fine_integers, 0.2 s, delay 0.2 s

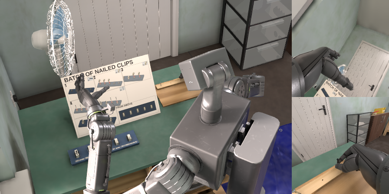R 449 -587 49, 72 0 -69, 1 -100 0, 0, tips 13 33 104, 14 47 105, 5 37 61, -8 34 54, -17 33 49. L 482 35 526, 28 -96 -5, -89 -24 -38, 81, tips 13 10 103, 18 -89 104, 3 -89 105, -11 -90 102, -24 -88 86. Base. Camera -256 835 1550, 38 -58 -72, -86 -51 -4
44924,-58702,4907,-28857,-133,-12376,0,1290,3328,10439,1357,4681,10484,549,3674,6115,-792,3377,5409,-1750,3297,4875,48238,3516,52552,12838,-14342,16493,8060,1262,1028,10332,1775,-8899,10427,334,-8948,10526,-1056,-9014,10208,-2364,-8787,8574,0,0,0

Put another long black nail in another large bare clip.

43603,-54227,9642,-28430,-1643,-12173,0,1304,3418,10390,1359,4598,10455,542,3657,6154,-805,3401,5422,-1730,3299,4866,48242,3527,52547,12830,-14337,16505,8060,1261,1028,10332,1775,-8898,10428,334,-8947,10526,-1057,-9014,10208,-2364,-8787,8574,1,4,1
